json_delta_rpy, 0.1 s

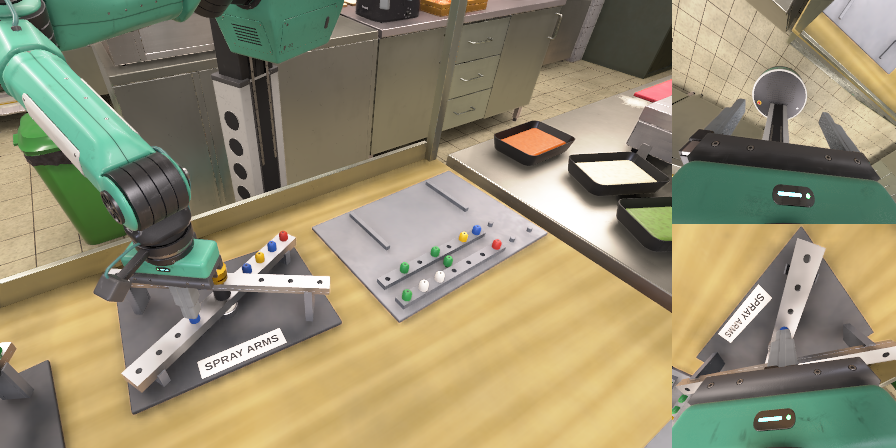R 448 -713 75, 2 0 -100, -89 -46 -2, 0. L 368 30 353, 1 -1 -100, 0 -100 1, 110. Base. Camera 823 -899 549, -42 64 -65, 83 56 1

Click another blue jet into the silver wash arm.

{"right": {"position": {"x": 0.3, "y": -0.2, "z": -0.3}}, "left": {"position": {"x": 0.4, "y": -0.3, "z": -0.1}}}
